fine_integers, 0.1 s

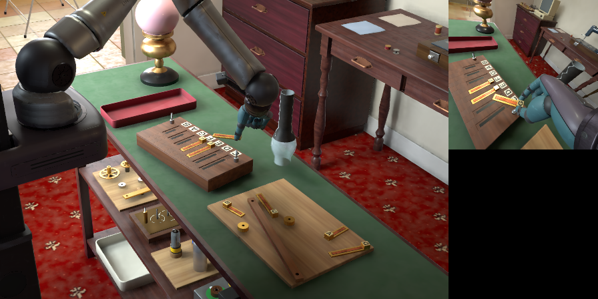R 550 11 130, -21 27 -94, 80 60 -1, 4, tips 15 33 124, 17 58 126, 6 45 63, -10 42 57, -22 41 51. Base. Camera -311 -1161 940, 49 71 -51, 83 -56 2
54956,1104,13027,-12681,-25145,-2192,363,1497,3315,12414,1724,5841,12565,634,4515,6332,-1030,4153,5690,-2165,4108,5148,0,0,0

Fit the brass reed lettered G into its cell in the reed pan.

54373,5917,13164,-8853,-26477,-1621,0,1706,5005,11818,1899,4201,11938,634,4519,6317,-1055,4174,5677,-2126,4112,5131,-6,10,0
